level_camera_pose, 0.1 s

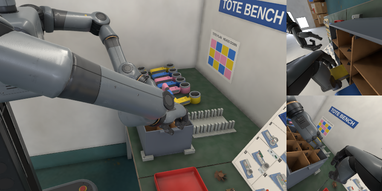R 100 439 551, 27 94 22, 74 -35 58, 18, tips 17 29 123, 25 64 124, 6 64 124, -13 41 66. L 115 461 725, 87 45 19, -20 -4 98, 46, tips 17 -15 124, 26 -77 125, 6 -77 124, -13 -41 62. Base. Camera 1403, 0 50 87, 100 1 0
R525610388527594522574465558018t500500500i500500500m500500500r500500500 L529615431587545519480496598046t500500500i500500500m500500500r500500500 B500500500

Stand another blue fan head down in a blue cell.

Rr500500499 L529615431587545519480496598044t500499500m500501500r500501504
